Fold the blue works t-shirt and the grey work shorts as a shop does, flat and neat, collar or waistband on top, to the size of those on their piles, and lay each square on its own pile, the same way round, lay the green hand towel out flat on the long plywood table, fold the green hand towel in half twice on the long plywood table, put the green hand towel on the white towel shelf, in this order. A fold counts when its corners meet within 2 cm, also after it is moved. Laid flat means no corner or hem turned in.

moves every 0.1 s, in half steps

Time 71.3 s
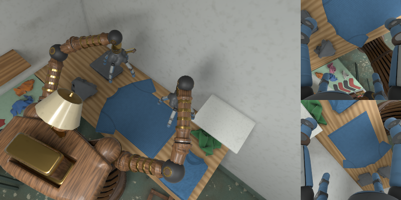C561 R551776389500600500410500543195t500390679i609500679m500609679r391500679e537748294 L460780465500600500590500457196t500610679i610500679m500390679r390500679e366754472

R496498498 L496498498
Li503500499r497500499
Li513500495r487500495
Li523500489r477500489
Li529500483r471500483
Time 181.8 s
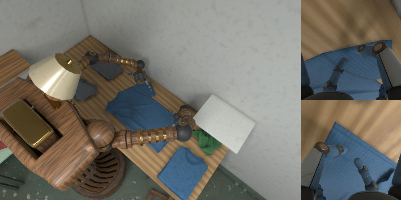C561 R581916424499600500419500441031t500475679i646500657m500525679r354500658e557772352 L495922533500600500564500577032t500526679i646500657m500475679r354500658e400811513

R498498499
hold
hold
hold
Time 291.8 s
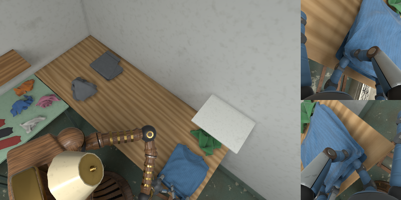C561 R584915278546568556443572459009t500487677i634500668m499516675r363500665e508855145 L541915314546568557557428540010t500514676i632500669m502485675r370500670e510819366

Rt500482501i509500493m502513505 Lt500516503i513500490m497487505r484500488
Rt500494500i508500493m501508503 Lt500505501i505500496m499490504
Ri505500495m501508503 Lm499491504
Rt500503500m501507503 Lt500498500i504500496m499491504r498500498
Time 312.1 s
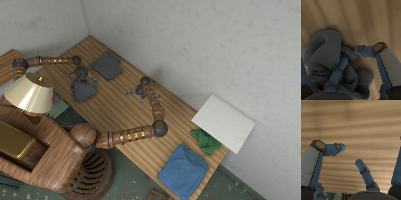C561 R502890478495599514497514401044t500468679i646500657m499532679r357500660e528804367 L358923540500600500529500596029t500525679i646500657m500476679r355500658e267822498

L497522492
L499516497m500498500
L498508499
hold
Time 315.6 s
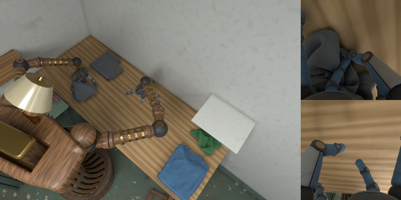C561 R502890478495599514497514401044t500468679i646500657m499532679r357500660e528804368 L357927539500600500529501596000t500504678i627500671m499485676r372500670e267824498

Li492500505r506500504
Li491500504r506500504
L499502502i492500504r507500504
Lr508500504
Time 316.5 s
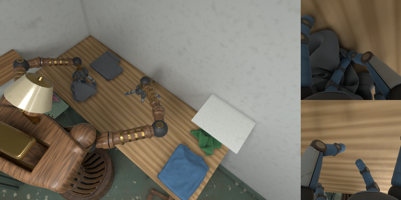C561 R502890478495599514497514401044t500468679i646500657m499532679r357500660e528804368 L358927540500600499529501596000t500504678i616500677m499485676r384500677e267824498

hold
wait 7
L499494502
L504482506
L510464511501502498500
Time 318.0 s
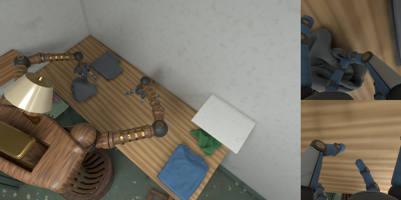C561 R502890478495599514497514401044t500468679i646500657m499532679r357500660e528804367 L363914545500600499536501593000t500504678i616500677m499485676r384500677e272817500

L511476505
L505488502
hold
hold
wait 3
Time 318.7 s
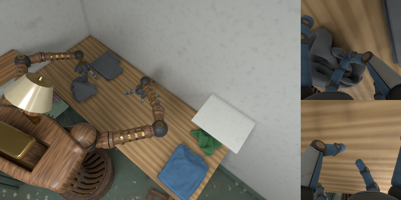C561 R502890479495599514497514401044t500468679i646500657m499532679r357500660e528804367 L365912545500600499537501593000t500504678i616500677m499485676r384500677e273816501

hold
R499498493 L500490496500502500500
R500498489501502498500 L503480493500506500500
R504498480501506498500 L505464489500508500500
R507498470501508498500 L509450484500510500500
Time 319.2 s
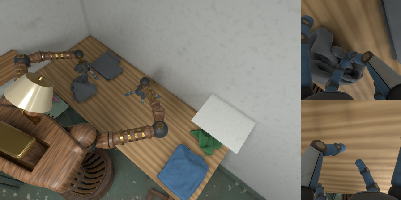C561 R503890476496599514495514401044t500468679i646500657m499532679r357500660e528803365 L365908544500600499540500592000t500504678i616500677m499485676r384500677e273813501

R509498460502508496500 L514432478500514500500
R511500455502512496500 L518418473500516500500
R510500452502512496500 L520414469500518500500
R509500454502512496500 L523418468500518500500
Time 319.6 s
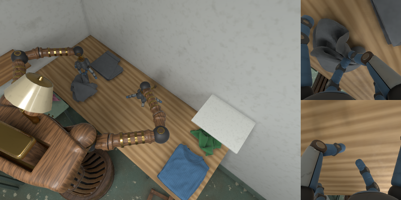C561 R505890467500599516487516402044t500468679i646500657m499532679r357500660e530801356 L369891539500600500551500586000t500504678i616500677m499485676r384500677e273803501

R510500458501512498500 L524424469500520500500
R511502461502510501500 L526428470500524500500e516476503
R510502463504508506500 L527432468501528498500e516478503
R507502464505508509500 L530436465503530499500
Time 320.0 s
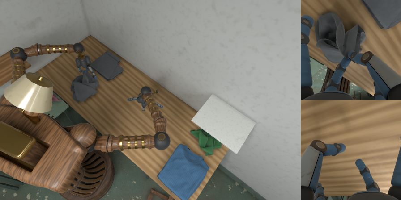C561 R508891459500598518479518404044t500468679i646500657m499532679r357500660e530802345 L376875532501600501566499575000t500503678i616500677m499485676r384500677e275796501

R506502466504508506500 L533440464503530499500
R507504468504506506500 L536444463503530499500
R506506472505506509500 L538448464503530499500
R505506474505508509500 L540450463503530499500
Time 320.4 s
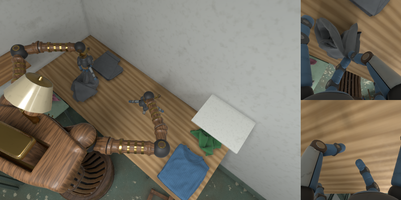C561 R510892452495598521473519406044t500468679i646500657m499532679r357500660e530805335 L384862525502600504582496558000t500503678i616500677m499485676r384500677e280789501

R506504476506508507500 L541454461503532497500
R506504476504508506500 L541456461503532497500
R504504476503508508500 L543460462503530499500
R502504477505506509500 L545460463503530499500
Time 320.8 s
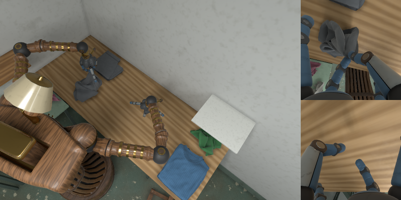C561 R511893447491596525466521408044t500468679i646500657m499532679r357500660e529808327 L395853516504600506593494536000t500503678i616500677m498485676r384500677e288784502

R503504477506506507500 L546462461503530499500
R503504477504508506500 L546464461504530500500
R502504477504508506500 L547466462504530500500
R502504477504506506500 L547468462504530500500
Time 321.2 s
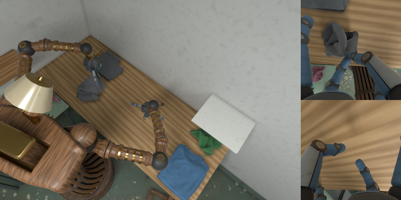C561 R513895442487595529459522411044t500468679i646500657m499532679r357500660e527812318 L406845508505600508599494513000t500503678i616500677m498485676r384500677e297780502

R503504477504506506500 L550468461504530500500
R503504477506508507500 L550470461504530500500
R502504477506508507500 L550470461504530500500
R502502477504506506500 L550470461506530501500
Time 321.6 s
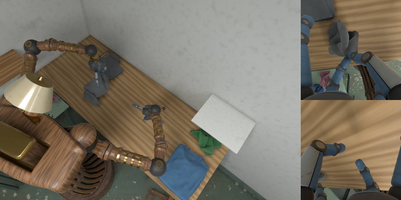C561 R514896437484593533453523415044t500468679i646500657m499532679r357500660e524815310 L418839500507599510599494489000t500503678i616500677m498485676r384500677e309777502

R501502478504506506500 L550472461506530501500
R501502478504506506500 L550472461504530500500
R502504477504506506500 L551472463504530500500
R500502476506506507500 L549474463505530498500
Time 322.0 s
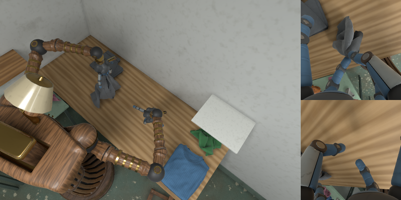C561 R515897433481591537448523417044t500468679i646500657m499532679r357500660e522818303 L430833492509599512594496466000t500503678i616500677m498485676r384500677e321774500

R500502480504506506500 L540478468505526498500
R500500485503506503500 L531482474504520500500
R500500491 L520488485502512501500e533506495
R499500493501502503500 L510492491500506500500
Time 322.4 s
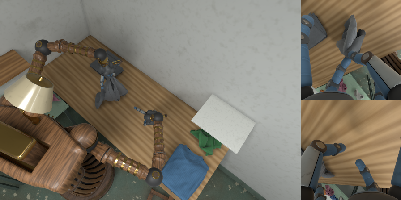C561 R515898429480589540445523420044t500468679i646500657m499532679r357500660e519821298 L438829487510599513587497451000t500503678i616500677m497485676r384500677e329773499

L502496495501504498500
R498498499500500500500
hold
hold
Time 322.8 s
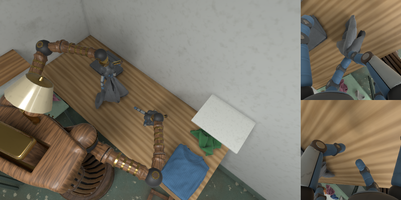C561 R515898429479589540444523420044t500468679i646500657m499532679r357500660e519821298 L439829486511598513586497450000t500503678i616500677m497485676r384500677e330773498

hold
hold
R496496498
hold
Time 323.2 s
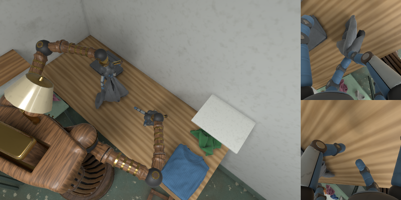C561 R515898429479589540444523420044t500468679i646500657m499532679r357500660e519821298 L439829486511598513586497450000t500503678i616500677m497485676r384500677e330773499

L496494498
R498492499 L496490498
R498482499e502492505 L496482498e507486499
R496472498e502480505 L496472498e507474499
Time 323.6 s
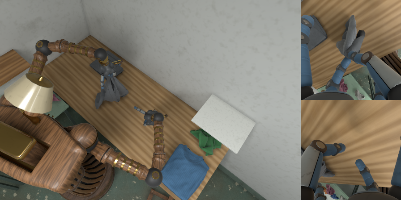C561 R515896429479589540444523420044t500468679i646500657m499532679r357500660e519820298 L439827486511599513586497450000t500503678i616500677m497485676r384500677e330772498

R496466498e502470505 L496464498e507468499
R496460498e502466505 L496460498e507466499
R498450499e502460505 L496452498500500500500e507460499
R498450499e502458505 L496450498e507458499
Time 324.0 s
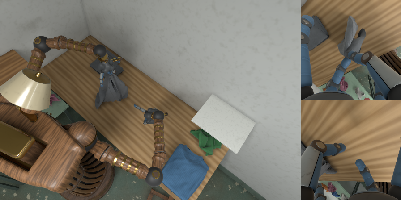C561 R515887429479589540444523420044t500468679i646500657m499532679r357500660e519812297 L439819486511599513586497450000t500503678i616500677m497485676r384500677e330763498

R496454498e502460505 L496452498e507460499
R496458498e502462505 L496456498e507462499
R498460499e502464505 L496458498e507462499
R498460499e502464505 L496458498e507462499
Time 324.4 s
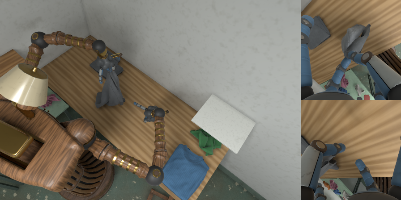C561 R515878429479589540444523420044t500468679i646500657m499532679r357500660e519802297 L439809486511599513586497450000t500503678i616500677m497485676r384500677e330754498

R496458498e502462505 L496456500e507462499
R496458498e502462505 L496458500e506464501
R498456499e502462505 L496458498e506462501
R498456499e502460505 L496456498e507458499
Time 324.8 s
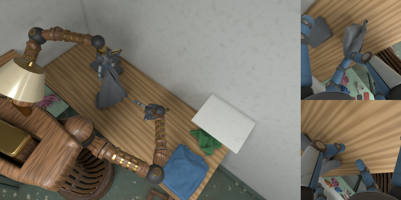C561 R515868429479589540444523420044t500468679i646500657m499532679r357500660e519793297 L439800486511599513586497450000t500503678i616500677m497485676r384500677e330745498

R496454498e504460506 L496452498e507458499
R496456498e502462505 L496456498e507462499
R496460498e502464505 L496460498e507464499
R496462498e504466506 L496460498e507464499
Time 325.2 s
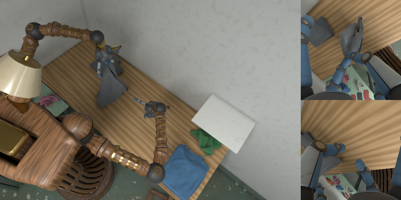C561 R515859429479589540444523420044t500468679i646500657m499532679r357500660e519784297 L439791486511599513586497450000t500503678i616500677m497485676r384500677e330735498

R498462499e504466506 L496460498e507466499
R498462499e504466506 L496460498e507468499
R496464498e502470505 L496464498e506470501
R496462498e502468505 L496462498e506466501
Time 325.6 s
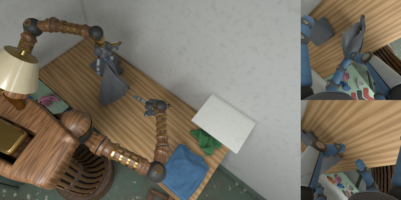C561 R515851429479589540444523420044t500468679i646500657m499532679r357500660e519776297 L439783486511599513586497450000t500503678i616500677m497485676r384500677e330728498

R496458498e502464505 L495458498e507462499
R496462498e503466508 L495460498e507464499
R496462498e503466508 L496462498e507466499
R496462498e503466508 L496462498e507466499
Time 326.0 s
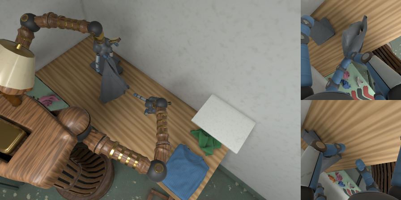C561 R515843429479589540444523420044t500468679i646500657m499532679r357500660e519768297 L439774486511599513586497450000t500503678i616500677m497485676r384500677e330719498

R498462499e504468506 L496462498e506468501
R498460499e504466506 L496458498e506466501
R496460498e504464506 L496458498e507464499
R496462498e504468506 L495462498e507466499
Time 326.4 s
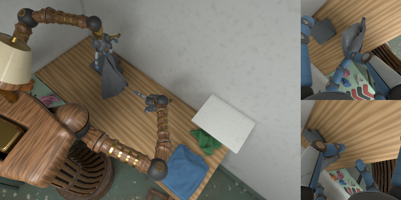C561 R515835429479589540444523420044t500468679i646500657m499532679r357500660e519759297 L439766486511599513586497450000t500503678i616500677m497485676r384500677e330711498

R496464498e501470507 L495464498e506468501
R496468498e501470507 L496466498e508468501
R496476498e503474508 L496474498e508474501
R496486498 L495486498e506486501
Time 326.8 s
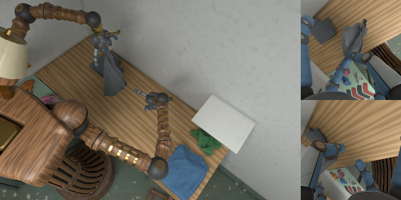C561 R515828429479589540444523420044t500468679i646500657m499532679r357500660e519752297 L439760486511599513586497450000t500503678i616500677m497485676r384500677e330704498

L495492498
hold
hold
hold
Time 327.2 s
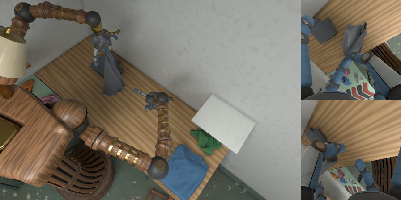C561 R515828429479589540444523420044t500468679i646500657m499532679r357500660e519752297 L439759486511599513586497450000t500503678i616500677m497485676r384500677e330703498

hold
L496496498
hold
hold
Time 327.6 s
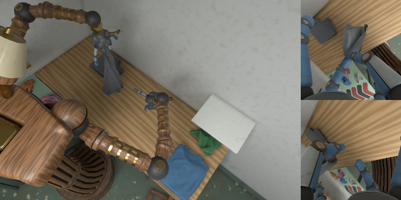C561 R515828429479589540444523420044t500468679i646500657m499532679r357500660e519752297 L439759486511599513586497450000t500503678i616500677m497485676r384500677e330703498

hold
hold
hold
hold
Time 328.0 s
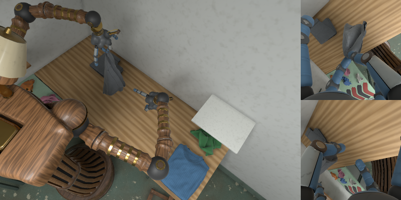C561 R515828429479589540444523420044t500468679i646500657m499532679r357500660e519752297 L439759486511599513586497450000t500503678i616500677m497485676r384500677e330703498

hold
hold
hold
hold
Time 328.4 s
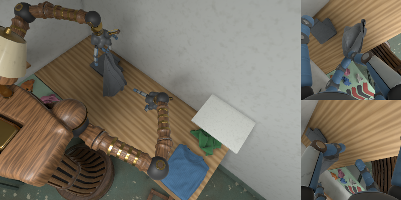C561 R515828429479589540444523420044t500468679i646500657m499532679r357500660e519752297 L439759486511599513586497450000t500503678i616500677m497485676r384500677e330703498

hold
hold
hold
hold
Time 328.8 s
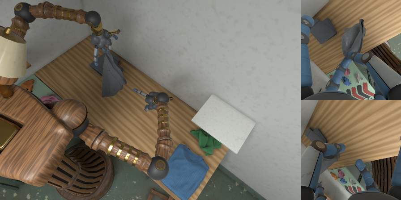C561 R515828429479589540444523420044t500468679i646500657m499532679r357500660e519752297 L439759486511599513586497450000t500503678i616500677m497485676r384500677e330703498

hold
hold
hold
hold
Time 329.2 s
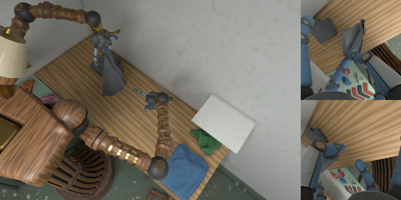C561 R515828429479589540444523420044t500468679i646500657m499532679r357500660e519752297 L439759486511599513586497450000t500503678i616500677m497485676r384500677e330703498

hold
hold
hold
hold
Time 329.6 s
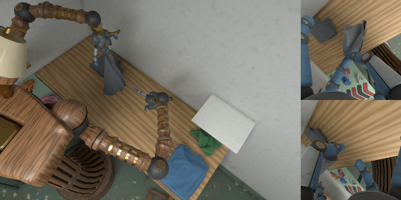C561 R515828429479589540444523420044t500468679i646500657m499532679r357500660e519752297 L439759486511599513586497450000t500503678i616500677m497485676r384500677e330703498

hold
hold
hold
hold
